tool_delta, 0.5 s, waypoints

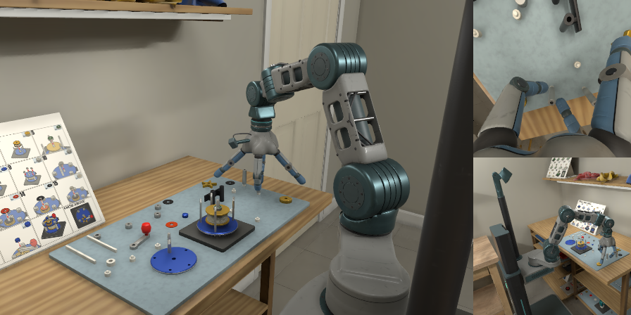R 76 458 1123, 0 100 0, 16 0 99, 28, tips 0 -23 157, 124 0 138, 0 24 157, -124 0 138. Base. Camera 507, 1 32 95, 100 -2 0

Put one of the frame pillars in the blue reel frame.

R501499504499500500493t500504500i500500500m500496500r500500500 B500500500
